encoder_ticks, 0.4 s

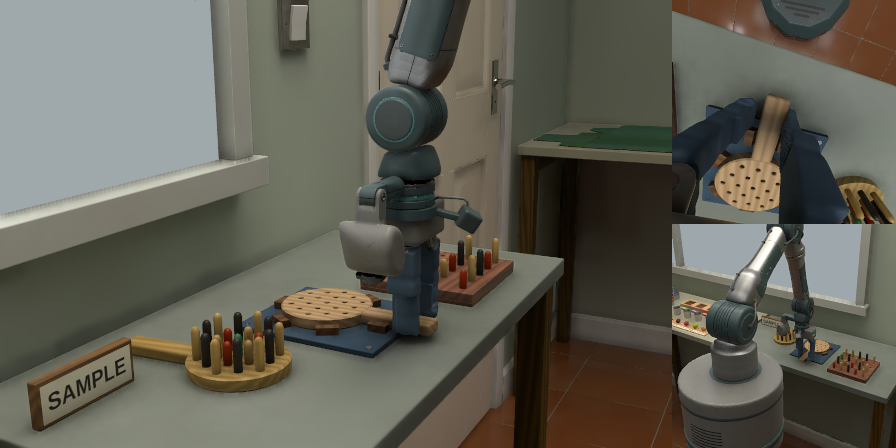R joints 5 50 113 0 17 2, 512 -45 843, -1 0 -100, 13 99 0, 35. Torso joints 282. Base. Camera 235 839 1200, 37 -90 -25, -93 -38 -2
2109,2615,3337,2050,2242,2074,35,282,0,0,2048

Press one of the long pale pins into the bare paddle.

2108,2546,3357,2049,2291,2075,35,282,0,0,2048
